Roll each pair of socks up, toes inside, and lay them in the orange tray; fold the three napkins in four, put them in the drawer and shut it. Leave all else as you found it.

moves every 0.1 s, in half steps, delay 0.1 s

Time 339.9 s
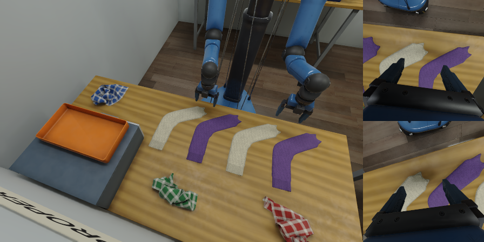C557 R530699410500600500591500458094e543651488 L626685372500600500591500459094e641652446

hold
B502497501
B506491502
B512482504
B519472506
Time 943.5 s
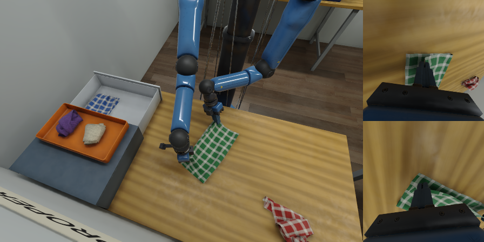C557 R500711330509600502497499600002e504631406 L545711382531590469571456444002e602657427

R498520499 L499512502
R496522499 L499516502
R496520499500500500510 L499516504500498500506
R498516499500500500506 L499512504
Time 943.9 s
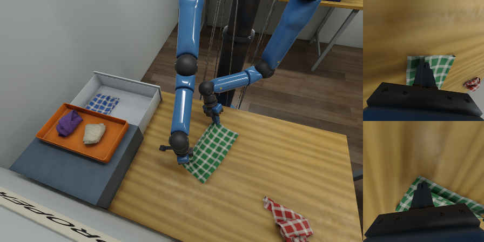C557 R499715330510600502497498600002e503628403 L545715383531590469571456444002e602657427

R499510498498500499513 L499508502500500500512
hold
R500500500500500500518 L498500501502500501507
L495498503503500503500
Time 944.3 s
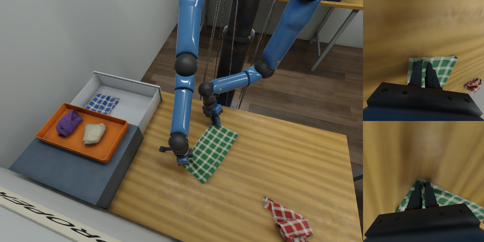C557 R499717329510599501497499600020e503625401 L545716383531590469571456445020e602657427

R500498500500500500507 L494496505503500505508
L494496505503500505500
R500498500500500500505 L494498507505500506506
L492498506507500506500
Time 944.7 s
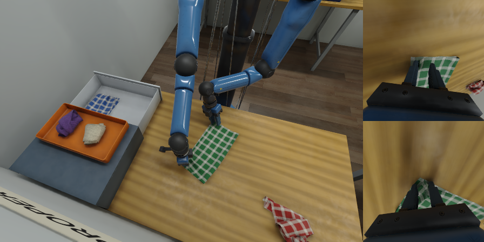C557 R499717329510599501497499600035e503625401 L543715384528592472572460444034e602657427

R500496500 L491496508506500508507
R499494502 L490496507505500510500
R499492502500500500503 L489498509507500510506
R499490502500502500500 L489498509507500510500
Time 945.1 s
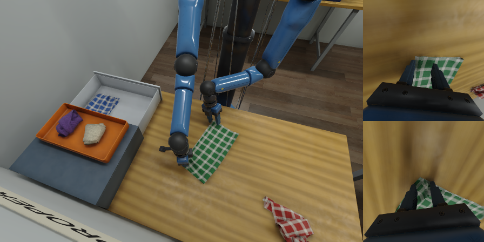C557 R499716329510599501497499600038e503626401 L541715385522594476575468442047e603657427

R500488500500504500500 L491496510509500511504
R500484500500508500500 L491494510509500511500
R502478501500514500500 L491488508509500511500
R502474501500520500500 L493482504509500511500
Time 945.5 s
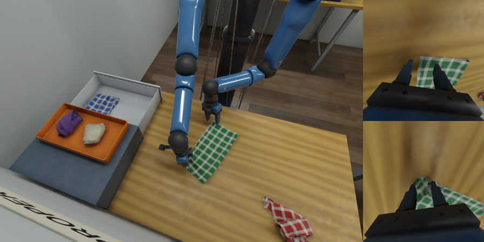C557 R499713329510600501502499600038e503629404 L539714387514597483577478440052e605657428

R500472500500522500500 L495476503511500513497
R499474502500522500500 L502472501511500513500
R500474500500522500500 L507468496509500513500
R500474500500520500500 L510468493509500511494
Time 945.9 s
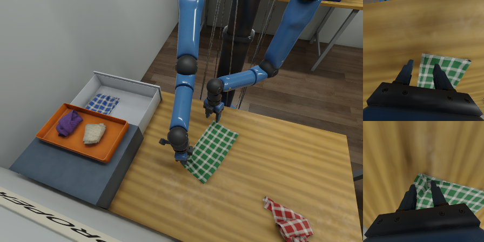C557 R499707330510600499518499598038e504632407 L539708388505599490578490439049e607657428

R500474500500518500500 L510470493509500511495
R500482500500514500500 L508478494506500508500
R500490500502510499500 L506486495503500503500
L502492499502500501500
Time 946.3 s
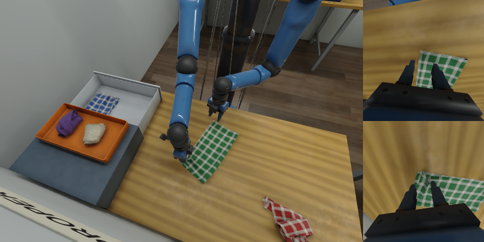C557 R499703330510600498530499595038e504634409 L541703386497600496579499438044e610657429

R500498500
L500500500
hold
hold
R500496500498502501500 L501498496499502502500
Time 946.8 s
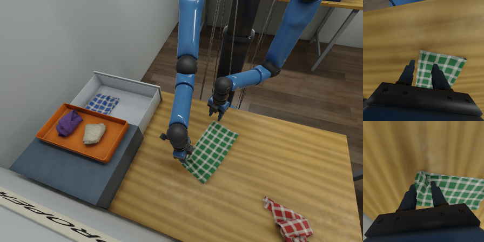C557 R499702329510599499531498595038e504634409 L541702386497600496579500438044e610657429

R500494500498504501500 L500498492499506502500
R502492501500508500500 L502496486500512500500
R500490500501512498500 L502494478500518500500
R501486498500516500500 L504492470500524500500
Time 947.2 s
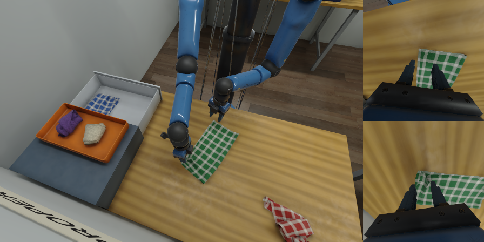C557 R499701329510599497536499593038e504635410 L541702384496600496574500433044e609657429

R501482498498518499500 L506490466499528502497
R502478499498520499500 L505488462499530502500
R501478498500520500500 L505488462499532502500
R501480498500520500500 L505490462499532502500
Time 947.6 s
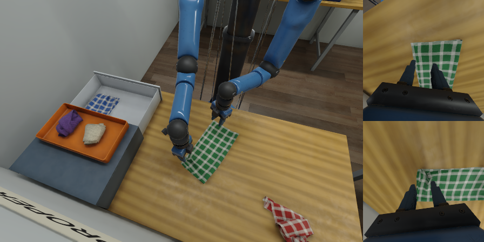C557 R499697329510599495548500587038e504636411 L542699376494600497558501419041e607657427

R502480499498520499500 L505490460499532502500
R502480499498520499500 L505490460500532500500
R501482498498520499500 L505488462500532500496
R501484498500516500500 L505488462499532502500
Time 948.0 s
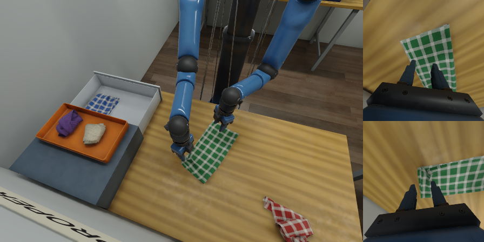C557 R500693329509599493561500579038e505637412 L543697367493600499537502407037e604657423

R500486500500512500500 L505488462499532502500
R500490500500508500500 L505490460499532502500
R500496500500506500500 L501490459499532502500
R501496498 L496490455499532502500
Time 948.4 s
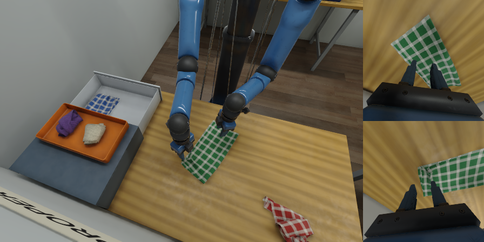C557 R499690329508599492568500573038e505637413 L544695358491600501513502401037e601656417

L488490449498532501500
L479492442498532501500
L473494440499532502500
L469494435499532502500
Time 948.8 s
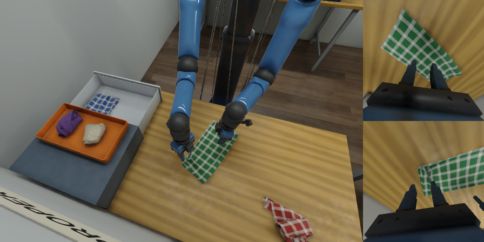C557 R500690328508599492568501573038e505637412 L541693347491600503488502401037e595653408

L465492432499532502500
L464492431499532502500
L463494433499530502500
L463494433499530502500
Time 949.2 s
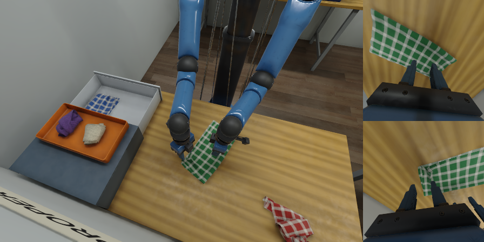C557 R500690328508599492568501573038e505637412 L534692332490599506464502407037e586646395

L464492431498532501500
L463494433498532501500
L464494436499530502500
L470494446499524502500
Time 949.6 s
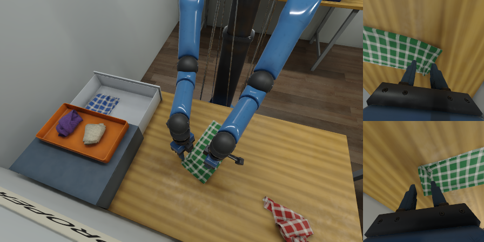C557 R500690328508599492568501573038e505637412 L525691317491599508443501418037e577633380

L477496456499520502500
L487498473499514502500
L492496483498508501500
hold
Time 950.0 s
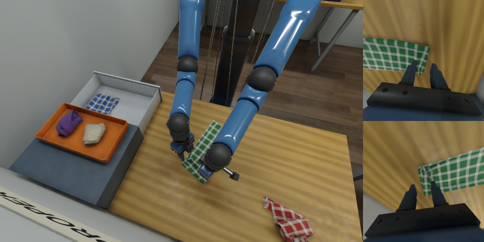C557 R499690328508599492568501573038e505637412 L521690308491599509432500427037e571618369

hold
hold
hold
R500504500 L500504500
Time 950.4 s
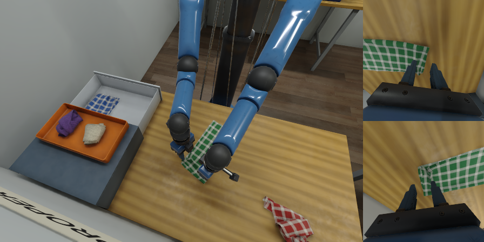C557 R500690328508599492568501573038e505637412 L521690308491599508432500427037e570617368

R502514501e499516502 L500516500e499508498
R501530502e499532502 L500530500e499526498
R499544502e499542502 L500542500e499534498
R499548498e500542500 L500548500e497532495
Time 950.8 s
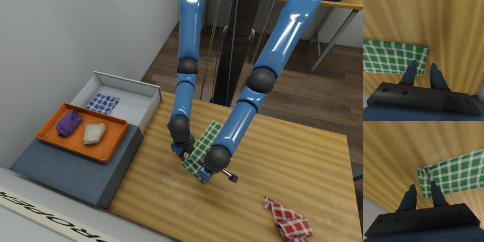C557 R500695329508599492568501573038e505640413 L521695308491599508432500427037e570619368

R501544498e500540500 L500544500e499534498
R500538500e500540500 L500538500500500500500e500538500
R499538502e499542502 L500538500e500540500
R499538502e499542502 L499540502e500542500
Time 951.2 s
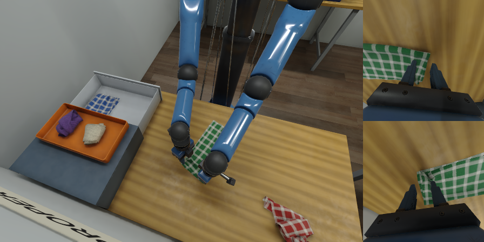C557 R500705328508599492568501573038e505649413 L521705308491599509432500427037e570627367

R502540501e500542500 L500538500e500542500
R500540500e500542500 L500538500e500542500
R500534500e500542500 L500534500e501546502
R500518500e500534500 L500520500e503542505
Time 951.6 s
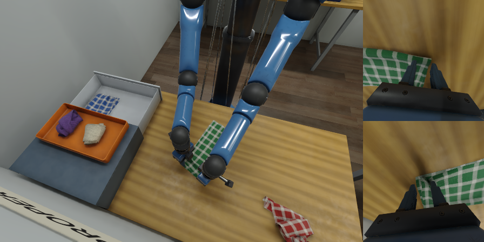C557 R500714328508599492568501573038e505658413 L521714308491599509432500427037e570636367

hold
hold
L501500502
hold
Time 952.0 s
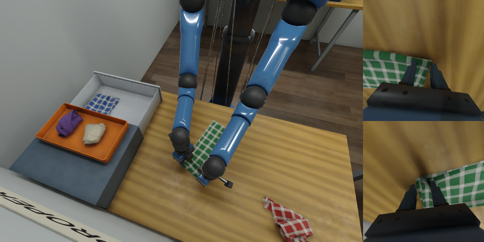C557 R500715328508599492568501573038e505662412 L521715308491599508432500427037e570641368

hold
R500504500 L500502500
R500512500 L500508500
R499520502 L500514500
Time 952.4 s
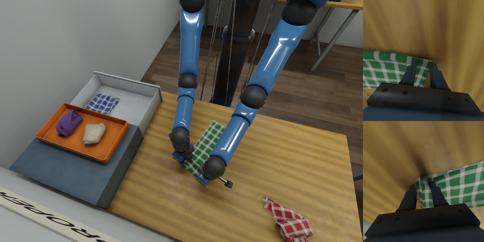C557 R500716328508599492568500573038e505662412 L521716308491599508432500427037e570641368

R500522500 L500514500500500500497
R500522500 L500510500500500500509
R500514500
R501514502500500500495 L500500500500500500505
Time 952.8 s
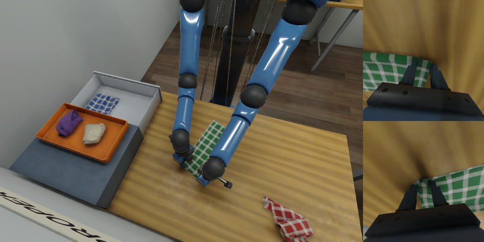C557 R500719328508599492568501573038e505662412 L521718308491599509432500427035e569639367

R501512502 L500504500
R503510505500500500494 L502508501500500500504
R505508506 L501508502
R505508506498500499494 L503508503500500500496
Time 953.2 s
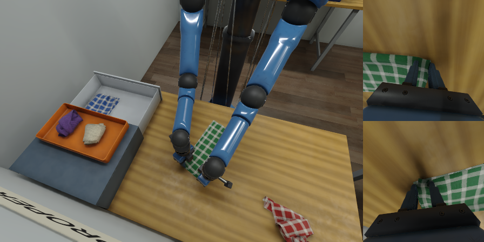C557 R500719329508599492568500573031e505662412 L521719308491599508432500427028e570640367

R505508506 L503508503
R503508505500500500495 L503508503500500500496
R503508505 L505508504
R503508503500500500497 L505508504502500501496
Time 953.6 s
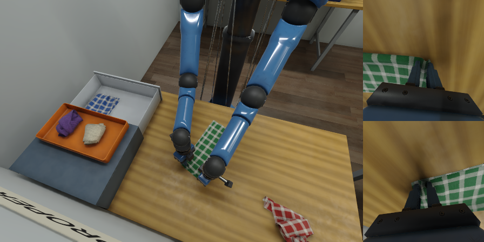C557 R501719329508599491568501573020e505663414 L521719309491599508432499427020e570642368

R505508506 L505508506
R505508506500500500495 L505508506500500500497
R505508506
R505508504502500501497 L505508506502500499496
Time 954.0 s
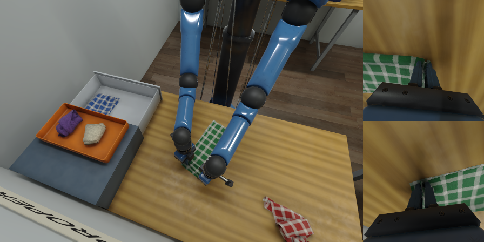C557 R501719330508599491568501573012e506664415 L522719309491599508432499427013e571644369

R505506506 L505510506
R505506506501500498497 L505508504500500500497
L505508506
R503508505500500500497 L505508506502500501497
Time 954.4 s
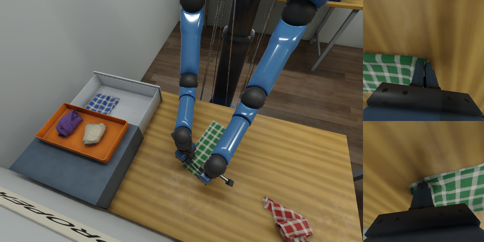C557 R502719331509599491568501573002e506665415 L523719310491599508432499427009e572646370

hold
R503506503
R501506502502500499504
R501508502 L503508503501500498497
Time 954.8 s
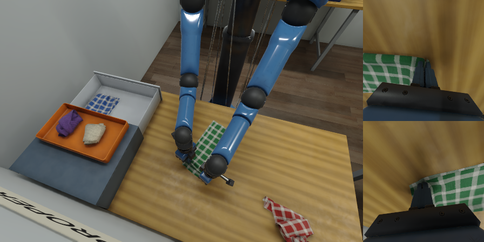C557 R503719331508599491568501573002e506665416 L523719310490599508432499427007e572647371

L503508503501500498504
L501508502502500499504
hold
hold
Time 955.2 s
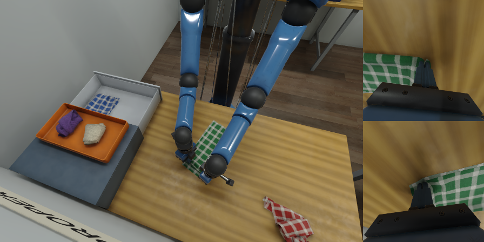C557 R503719331508599491568501573002e506665416 L523719310491599508432500427003e572646371

L501508502500500500500
hold
hold
R498502499500500500510
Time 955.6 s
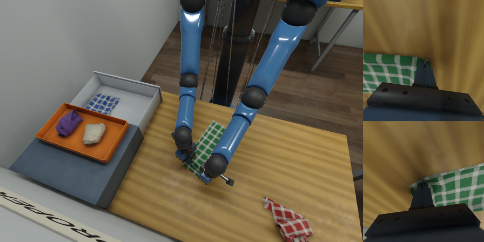C557 R503719331508599491568501573002e506665416 L523719310491599508431500427002e572647371

R498504499500500500512
R498502499
R497498497502500499519
R495498494505500497500
R496496493505500497508
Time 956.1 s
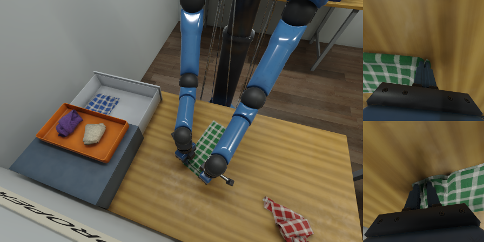C557 R502719331509599492568500573022e506664415 L523719310491599508431500427002e572647371

R496496491507500498500
R496496491507500496508
R496496491507500496500
R496498493507500498504
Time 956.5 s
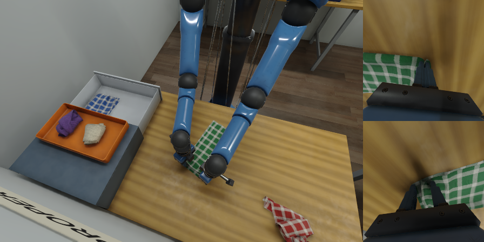C557 R501718329511599497568495573038e505661410 L523719310491599508431500427002e572647371

R496498493507500498500
R497500495
R499504498
hold
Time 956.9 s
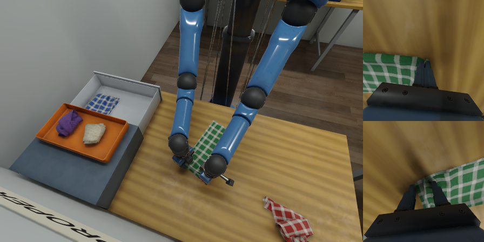C557 R501718328513599501568490573042e504657406 L523719310491599508431500427002e572647371

R500502500
hold
hold
hold
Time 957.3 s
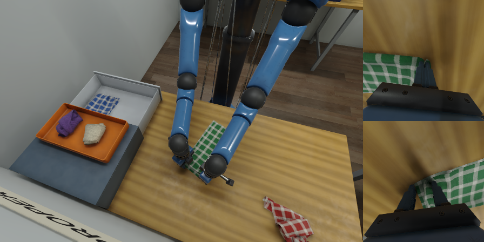C557 R501718328513599501568491573042e504657407 L523719310491599508431500427002e572647371

hold
R499500498
R499502498
R499502498
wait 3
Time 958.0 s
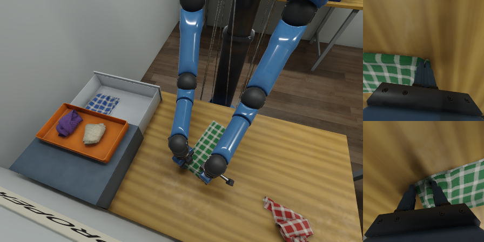C557 R500718328513599501568491573042e504657406 L523719310491599508431500427002e572647371

R504500493504500501500
R507500490505500504500
R507500491
hold
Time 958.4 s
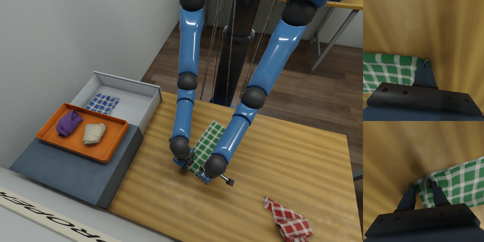C557 R501718326511599503568490573042e504654404 L523719310491599508431500427002e572647371

hold
hold
R500502500
R500508500
R500510500500500500495
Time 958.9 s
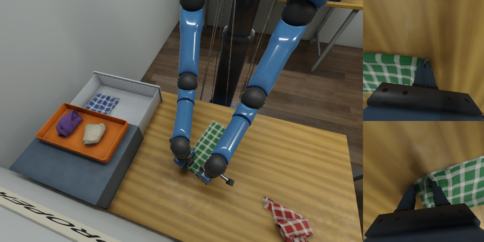C557 R501719326511599503568490573042e504654403 L523719310491599508431500427002e572647371

R502510501
R503510503500500500494
R505510506
R507508506
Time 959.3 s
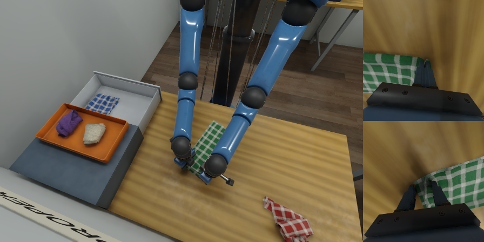C557 R501719326510600502568492573037e505654404 L523719310491599508431500427002e572647371

R508508509503500497494
R510508509
R508508509503500497494
R508510509
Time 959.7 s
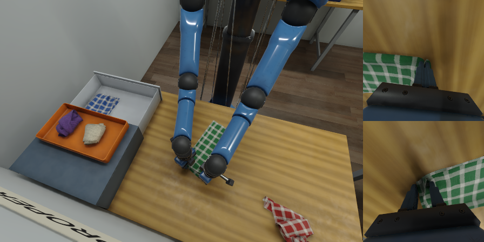C557 R502719327510599502568492573027e505656405 L523719310491599508431500427002e572647371

R508508509503500497494
R509510511
R507510510502500499494
R509510511
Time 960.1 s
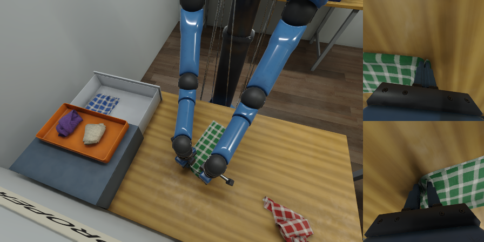C557 R503719328510599502568492573017e505656406 L523719310491599508431500427002e572647371

R510508509503500497494
R508510509
R508508509503500497496
hold
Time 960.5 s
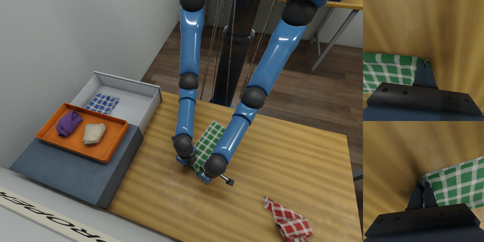C557 R504719329510599502568492573006e506657407 L523719310491599508431500427002e572647371

R505510506502500499497
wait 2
R501508502
hold
R499508502501500498504
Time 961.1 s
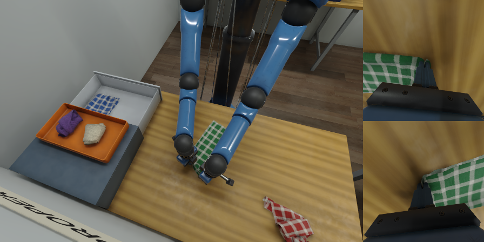C557 R505719329510599503568491573003e506658407 L523719310491599508431500427002e572647371

hold
hold
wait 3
R501506502 L501506502
R501504502500500500500 L503504503
